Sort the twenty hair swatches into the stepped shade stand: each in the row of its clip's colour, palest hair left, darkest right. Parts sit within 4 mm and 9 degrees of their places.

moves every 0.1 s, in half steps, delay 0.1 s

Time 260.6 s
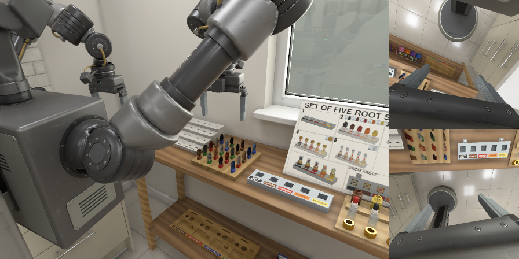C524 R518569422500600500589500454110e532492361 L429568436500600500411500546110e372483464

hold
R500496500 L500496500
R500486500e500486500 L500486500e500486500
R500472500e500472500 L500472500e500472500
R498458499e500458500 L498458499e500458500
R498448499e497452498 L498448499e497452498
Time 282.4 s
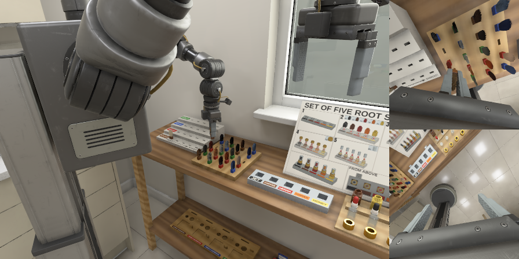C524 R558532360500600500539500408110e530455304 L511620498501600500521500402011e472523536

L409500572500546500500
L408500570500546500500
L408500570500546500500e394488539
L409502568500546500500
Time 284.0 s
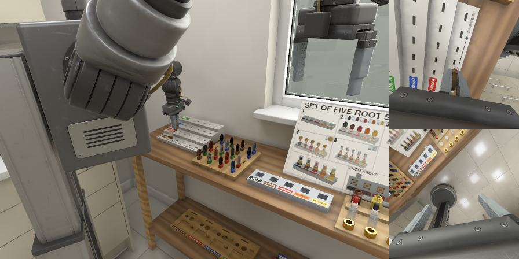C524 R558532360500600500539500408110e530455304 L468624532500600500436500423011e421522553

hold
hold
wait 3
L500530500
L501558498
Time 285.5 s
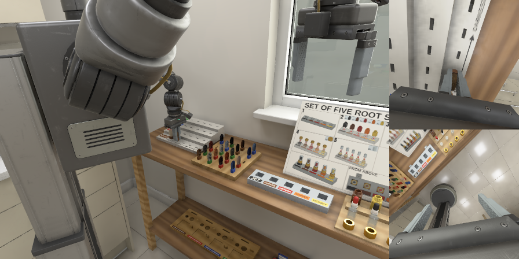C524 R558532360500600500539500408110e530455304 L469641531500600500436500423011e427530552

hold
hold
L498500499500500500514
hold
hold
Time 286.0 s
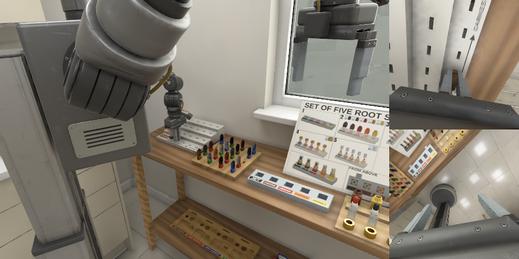C524 R558532360500600500539500408110e530455304 L469641531500600500436500423013e427531552

hold
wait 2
L500486500
L500464500
L505442496500492500500
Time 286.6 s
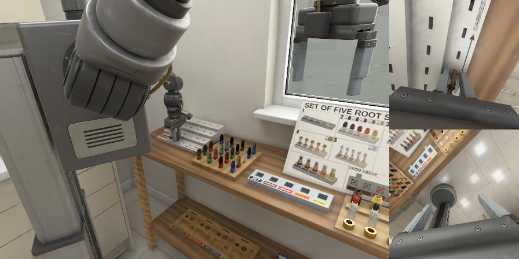C524 R558532360500600500539500408110e530455304 L468640531500600500436500423025e427530552

L509428487500482500500
L517432473500466500500
L524452458500454500500
L532474447499446502500
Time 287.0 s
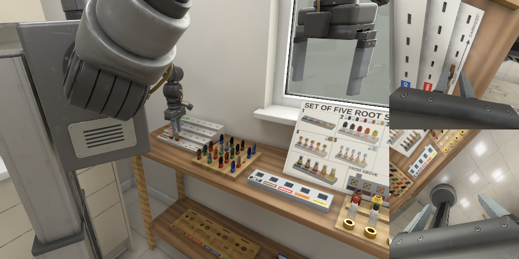C524 R558532360500600500539500408110e530455304 L470628529501600500445500416025e425525553

L536488440499442502500
L537494438499442502500
L536498440500442500500
L536498440500442500500
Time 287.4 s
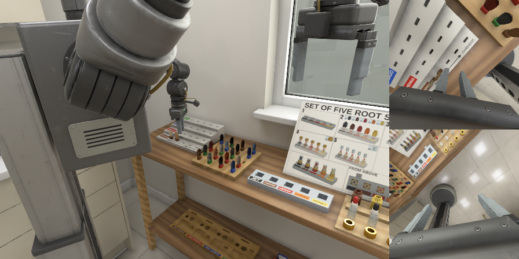C524 R558532360500600500539500408110e530455304 L477624518500600500480500402025e436525551

L535498437500442500500
L535500437500442500500
L537500438500442500500
L536500440500442500500e575504467
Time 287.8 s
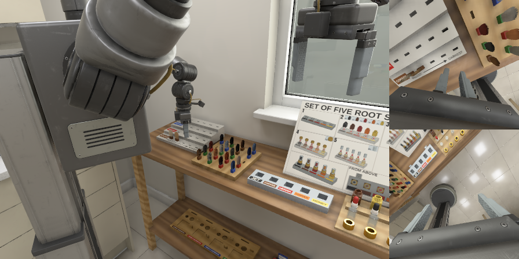C524 R558532360500600500539500408110e530455304 L484624506500600500519500402025e449527547

L536498440500442500500
L535500442500442500500
L535504442500442500500
L529508447500448500500
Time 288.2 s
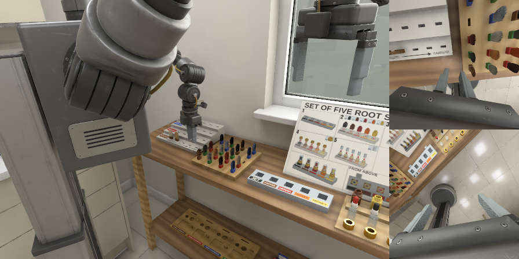C524 R558532360500600500539500408110e529455304 L491624494500600500556500417025e463528541

L527510453500460500500
L522512466500476500500
L514510478
L506508487
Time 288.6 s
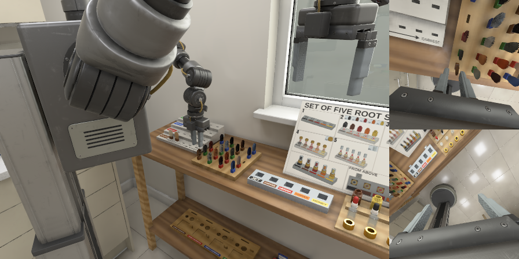C524 R558532360500600500539500408110e529455304 L496626484500600500577500436025e473532534

hold
L500502500
hold
L500500500
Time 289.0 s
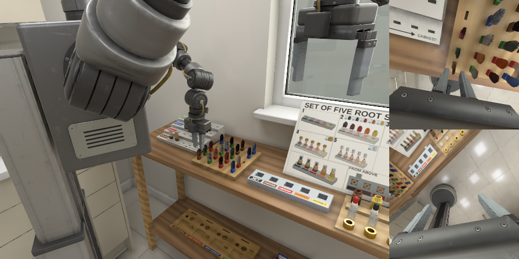C524 R558532360500600500539500408110e529455304 L497627483500600500577500437025e475533533

hold
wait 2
L500530500
L498560499
L497568501
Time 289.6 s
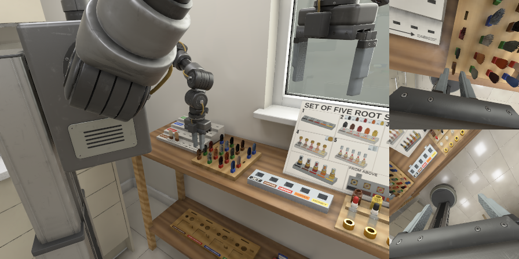C524 R558532360500600500539500408110e529455304 L497628483500600500577500436025e475534533

L499552502
L500532500
L498518499
L501506498
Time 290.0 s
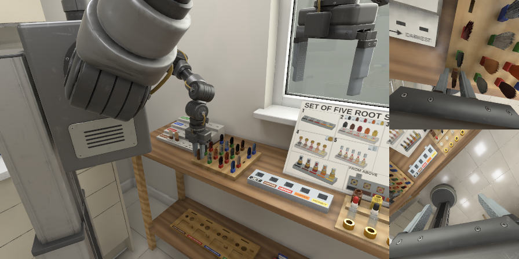C524 R558532360500600500539500408110e529455304 L497640483500600500577500436025e474542531

hold
hold
L500500500500500500475
hold
hold
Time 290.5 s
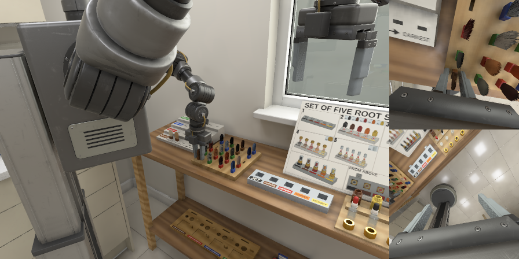C524 R558532360500600500539500408110e529455304 L497640483500600500577500437025e474543531

hold
hold
L500502500
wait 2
L500478500e505478503
L499452502500502500500
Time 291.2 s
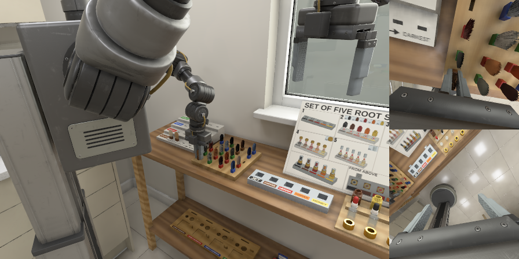C524 R558532360500600500539500408110e529455304 L497640483500600500577500437011e474543531

L500426504500512500500
L494420510499524502500
L488428523500540500500
L480448539500550500500
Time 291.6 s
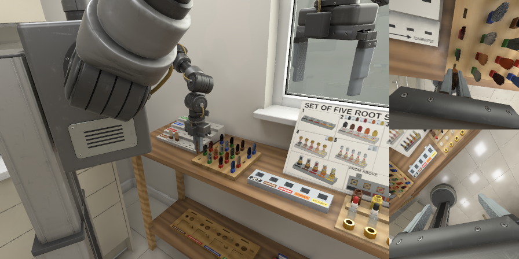C524 R558532360500600500539500408110e530455304 L497628484500600500572500431011e474533533

L474468552500558500500
L471482560499558502500
L469492563499558502500
L469496563500556500500e436482533
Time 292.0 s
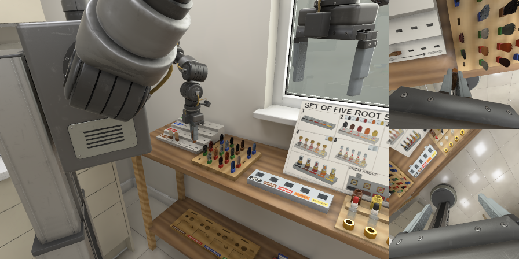C524 R558532360500600500539500408110e529455304 L492621493500600500542500409011e464527541

L466500564500558500500
L467500562500558500500
L469500563500558500500
L469500563501558498500
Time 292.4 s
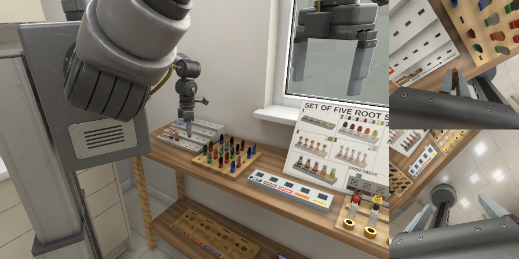C524 R558532360500600500539500408110e529455304 L486620505500600499504499400011e451524547

L470504562501558498500
L471508560502558501500
L475510550502558501500
L479510541500556500500
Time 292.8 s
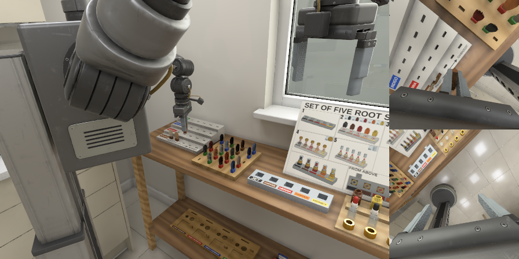C524 R558532360500600500539500408110e529455304 L480621518500600500465500406011e438523551

L486510529500544500500
L491510518500530500500
L496508510500516500500e497496501
L498504503
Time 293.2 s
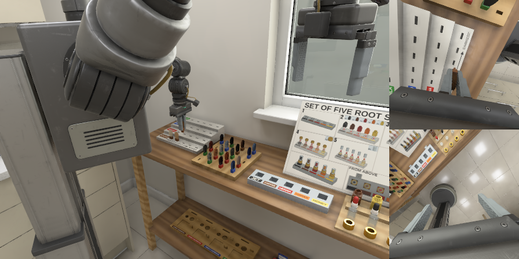C524 R558532360500600500539500408110e529455304 L477623524500600500438500421011e432524552

hold
hold
hold
hold
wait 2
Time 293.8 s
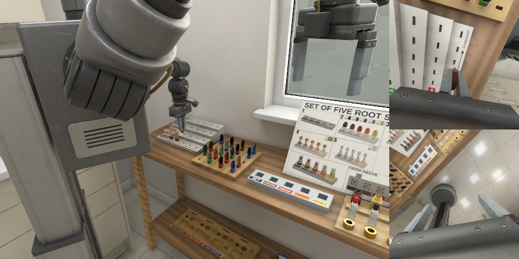C524 R558532360500600500539500408110e530455304 L477623525500600500436500423011e432523552

hold
L501530498
L501558498500502500500
L498570499
L500560500
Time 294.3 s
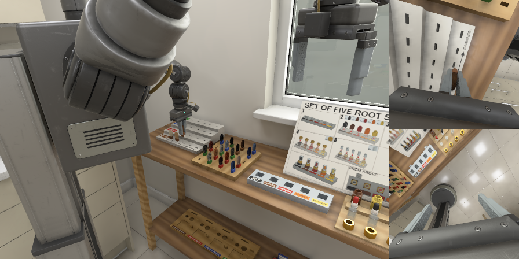C524 R558532360500600500539500408110e530455304 L477631524499600500436500423011e434526552

L500546500
L500532500
L498522499
L500516500
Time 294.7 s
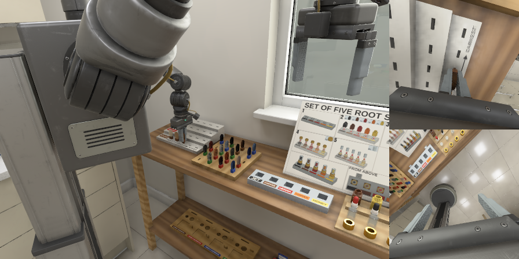C524 R558532360500600500539500408110e530455304 L477640524500600500436500423011e436532550

L500512500
hold
hold
L500500500
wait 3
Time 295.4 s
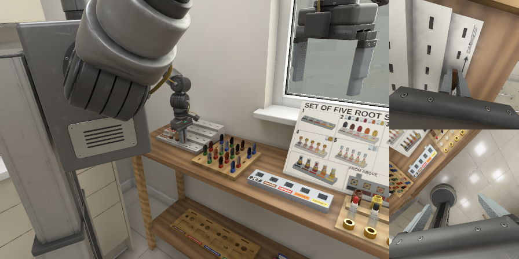C524 R558532360500600500539500408110e530455304 L477641524500600500436500423011e436533550

L500500500500500500514
hold
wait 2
L500498500
L500482500
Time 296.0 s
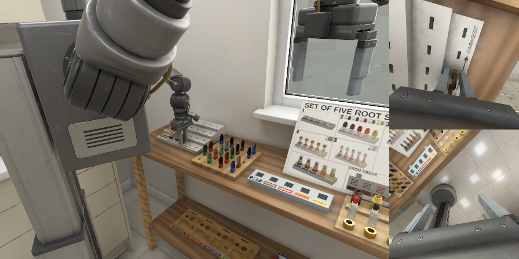C524 R558532360500600500539500408110e530455304 L477641524500600500436500423025e436533550

L501458498500498500500
L510434495499490497500
L521422490499478497500
L546434480498462496500
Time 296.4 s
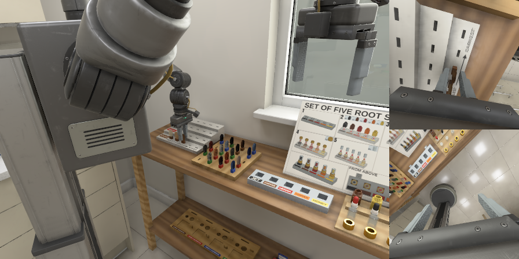C524 R558532360500600500539500408110e530455304 L478634524501600500438500422025e435530551

L569458470498450496500
L586480465498444496500
L591492465498444496500
L592498464497442493500e582502472
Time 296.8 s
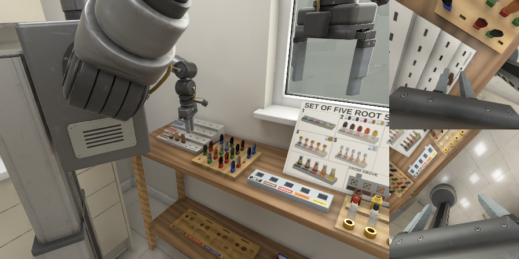C524 R558532360500600500539500408110e530455304 L489624519504600499464501407025e442526550

L590500463499442494500e578504471
L587498463500442493500e576510466
L587498463502442494500e573514464
L589498464503442492500e574510459
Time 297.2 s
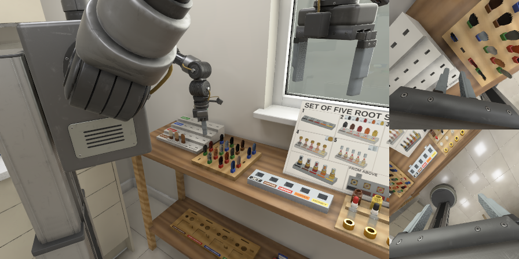C524 R558532360500600500539500408110e530455304 L507624512507600500503500400025e458528544

L591500465503442492500e579512451
L590500467503442492500e577512447
L588500466502442494500e574510443
L583502467503444495500
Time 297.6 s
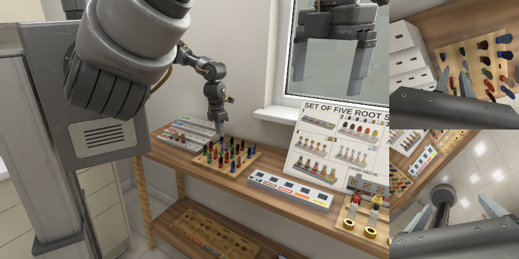C524 R558532360500600500539500408110e530455304 L525624505511599505542500409025e473530534

L579504470506444494500
L567508474505454496500
L553510479502466497500
L536512485501482498500
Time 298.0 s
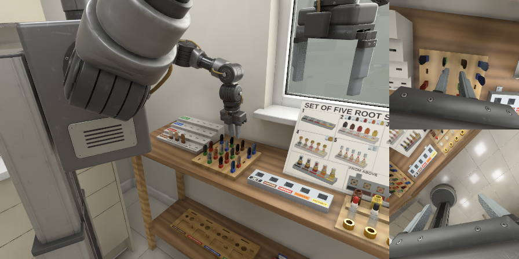C524 R558532360500600500539500408110e530455304 L540625499511599512572500430025e487532522

L523510491
L509508496
L504504500501500498500
hold
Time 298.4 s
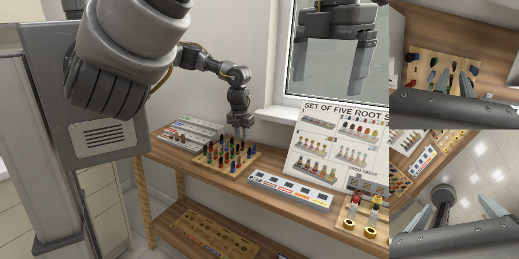C524 R558532360500600500539500408110e530455304 L546627497511599513577500436025e491534516

L500500500
hold
hold
L502530504
L506558509
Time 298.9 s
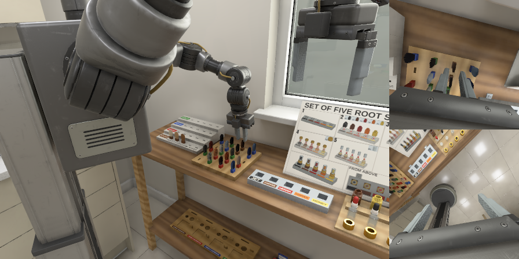C524 R558532360500600500539500408110e530455304 L546627497511598513577500436025e491535516

L505566510
L507548507
L504530505
L501518503
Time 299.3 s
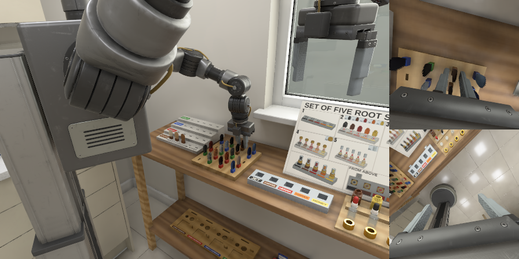C524 R558532360500600500539500408110e530455304 L547638498511599513577500436025e492541513

L500508500
hold
L500500500
L500500500500500500475
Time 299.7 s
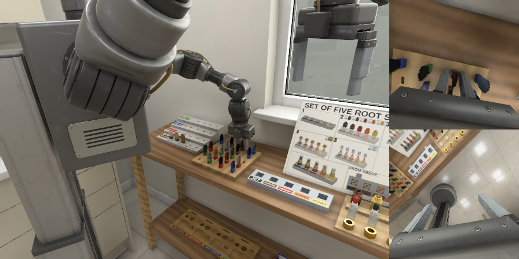C524 R558532360500600500539500408110e530455304 L547640498511598513577500436025e492543512

hold
hold
hold
hold
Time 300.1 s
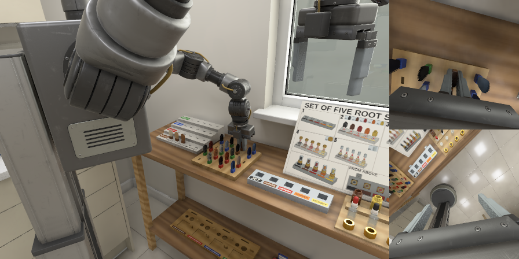C524 R558532360500600500539500408110e530455304 L547640498511598513577500436011e492543512

hold
L500476500
L499450502500502500500
L495422504500512500500
L485414505500524500500
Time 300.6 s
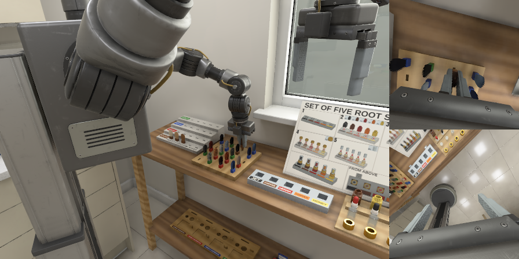C524 R558532360500600500539500408110e530455304 L547634499512598513576500436011e491540514

L461422513500540500500
L435444520499550502500
L413470528499556502500
L405488530499558502500e417478575
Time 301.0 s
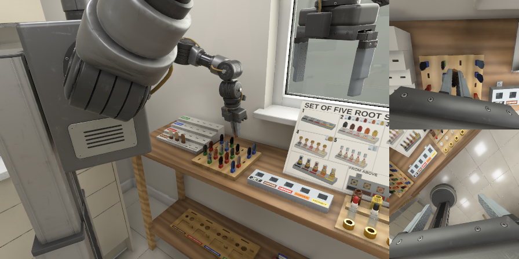C524 R558532360500600500539500408110e530455304 L539620501515598510555500417011e484530525

L402498530499558502500e414482568
L403500529499558502500
L403502529500558500500
L402502528500558500500
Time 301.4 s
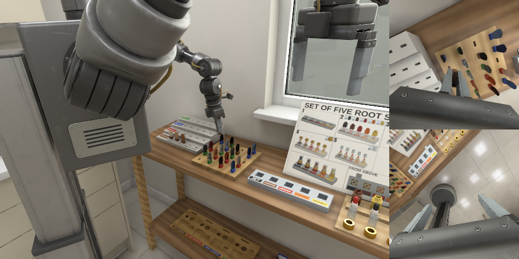C524 R558532360500600500539500408110e530455304 L520620507517598504519500402011e468526539

L402502528499558502500
L403502529499558502500
L409504527500558500500
L416508524500558500500
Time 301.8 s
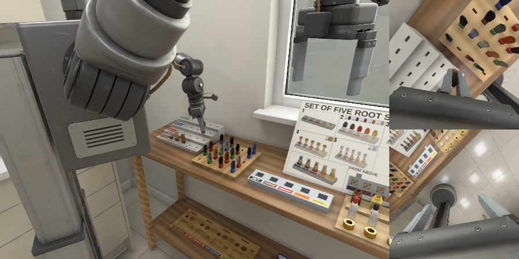C524 R558532360500600500539500408110e530455304 L501620513517598497479500402011e448526548

L429510519500558500500
L444512517499556502500
L462512511499544502500e468496506
L477510507500530500500
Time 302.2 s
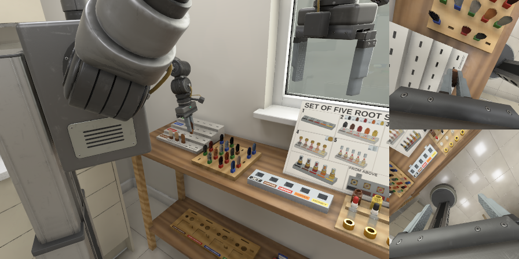C524 R558532360500600500539500408110e530455304 L488622517514598490444500417011e432526552

L489506502500516500500
L497504501
hold
hold
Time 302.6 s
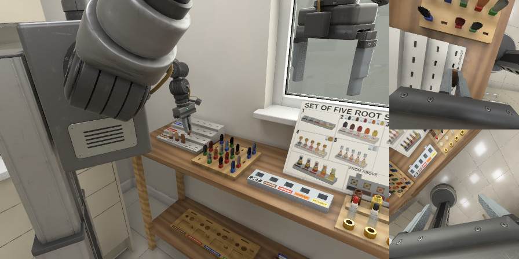C524 R558532360500600500539500408110e529455304 L485623517513599489436500423011e430525552

hold
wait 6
L499528497
L499558497
L498570499
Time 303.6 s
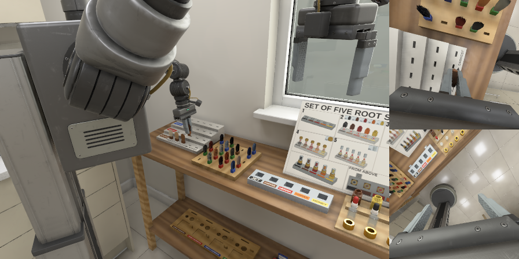C524 R558532360500600500539500408110e530455304 L485627517513599489436500423011e430526552

L499560502
L500544500
L500532500
L500522500
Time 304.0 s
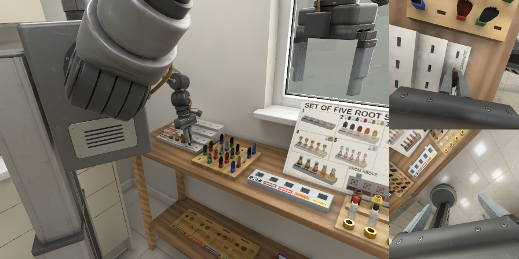C524 R558532360500600500539500408110e529455304 L486638517513599489436500423011e433533551

L498518499
L500510500
hold
hold
